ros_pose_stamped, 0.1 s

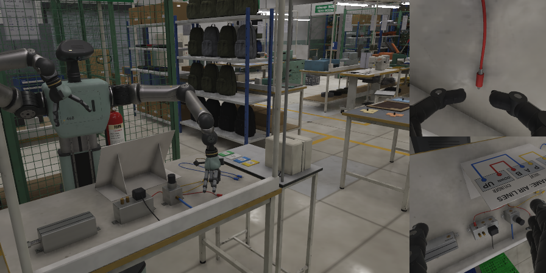R 288 -61 420, 0 35 -94, 0 94 35, 126, tips 0 -75 145, 23 74 147, 0 74 147, -23 74 147. L 603 498 60, 15 4 -99, -66 75 -7, 26, tips 0 23 128, 23 -102 129, 0 -21 131, -23 -103 129. Base. Camera 1862 -260 754, -84 47 -29, 49 87 -2
right_pose: {position: {x: 0.2880, y: -0.0613, z: 0.4199}, orientation: {x: 0.001, y: -0.984, z: -0.175, w: 0.001}}
right_gripper: {position: 0.1261}
right_thumb: {thumb_x: 0.0000, thumb_y: -0.0753, thumb_z: 0.1451}
right_index: {index_x: 0.0230, index_y: 0.0736, index_z: 0.1467}
right_middle: {middle_x: 0.0000, middle_y: 0.0736, middle_z: 0.1467}
right_ring: {ring_x: -0.0230, ring_y: 0.0736, ring_z: 0.1467}
left_pose: {position: {x: 0.6035, y: 0.4980, z: 0.0596}, orientation: {x: -0.356, y: 0.931, z: -0.008, w: 0.080}}
left_gripper: {position: 0.0261}
left_thumb: {thumb_x: 0.0000, thumb_y: 0.0226, thumb_z: 0.1285}
left_index: {index_x: 0.0230, index_y: -0.1024, index_z: 0.1294}
left_middle: {middle_x: 0.0000, middle_y: -0.0212, middle_z: 0.1306}
left_ring: {ring_x: -0.0230, ring_y: -0.1026, ring_z: 0.1291}
base: {forward: 0.0000, left: 0.0000, turn_left: 0.000}

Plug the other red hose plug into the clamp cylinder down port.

right_pose: {position: {x: 0.2882, y: -0.0610, z: 0.4198}, orientation: {x: 0.001, y: -0.985, z: -0.175, w: 0.001}}
left_pose: {position: {x: 0.6033, y: 0.4976, z: 0.0554}, orientation: {x: -0.356, y: 0.931, z: -0.008, w: 0.080}}
left_gripper: {position: 0.0259}
left_thumb: {thumb_x: 0.0000, thumb_y: 0.0225, thumb_z: 0.1285}
left_index: {index_x: 0.0230, index_y: -0.1027, index_z: 0.1292}
left_middle: {middle_x: 0.0000, middle_y: -0.0210, middle_z: 0.1305}
left_ring: {ring_x: -0.0230, ring_y: -0.1028, ring_z: 0.1295}
